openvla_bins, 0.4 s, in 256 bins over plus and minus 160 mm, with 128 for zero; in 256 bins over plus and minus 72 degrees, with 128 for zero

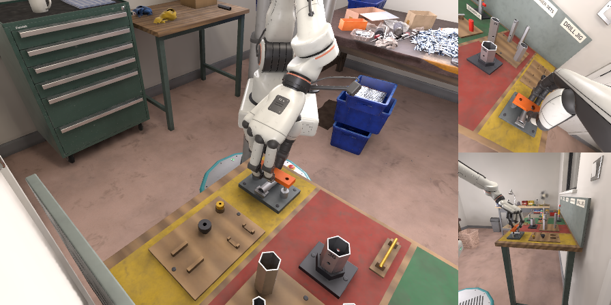R 107 39 703, -1 77 64, -68 47 -57, 25, tips 21 44 176, 33 90 178, 9 90 178, -15 61 79, -31 60 72. Base. Camera 556, 2 -77 -64

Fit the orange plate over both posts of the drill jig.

127 133 131 128 128 128 19 128 128 128 128 128 128 128 128 128 128 128 128 128 128 128 128 128 128
